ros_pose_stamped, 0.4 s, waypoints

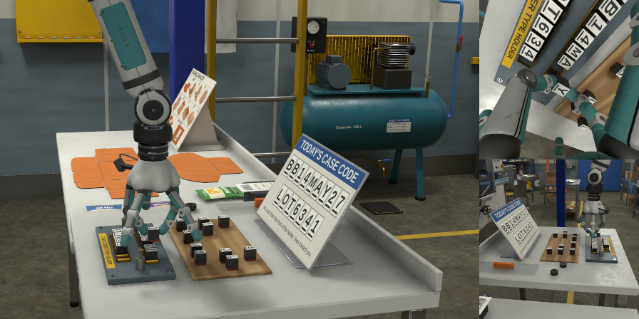R 516 -111 64, 0 -1 -100, 92 -40 1, 86, tips 0 -18 146, 111 -36 130, 10 14 147, -69 95 129, -111 -36 130. Base. Camera 178 -1453 563, 35 90 -25, 93 -35 2
pose: {position: {x: 0.5155, y: -0.1106, z: 0.0636}, orientation: {x: 0.837, y: 0.547, z: 0.000, w: 0.003}}
gripper: {position: 0.0860}
thumb: {thumb_x: 0.0000, thumb_y: -0.0184, thumb_z: 0.1456}
index: {index_x: 0.1109, index_y: -0.0360, index_z: 0.1297}
middle: {middle_x: 0.0096, middle_y: 0.0139, middle_z: 0.1466}
ring: {ring_x: -0.0692, ring_y: 0.0952, ring_z: 0.1294}
little: {little_x: -0.1109, little_y: -0.0360, little_z: 0.1297}
base: {forward: 0.0000, left: 0.0000, turn_left: 0.000}

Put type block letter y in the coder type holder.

pose: {position: {x: 0.5082, y: -0.1016, z: 0.0603}, orientation: {x: 0.839, y: 0.544, z: 0.003, w: -0.001}}
gripper: {position: 0.0719}
thumb: {thumb_x: 0.0000, thumb_y: -0.0139, thumb_z: 0.1440}
index: {index_x: 0.1123, index_y: -0.0370, index_z: 0.1291}
middle: {middle_x: 0.0069, middle_y: 0.0067, middle_z: 0.1434}
ring: {ring_x: -0.0683, ring_y: 0.0940, ring_z: 0.1303}
little: {little_x: -0.1123, little_y: -0.0370, little_z: 0.1291}
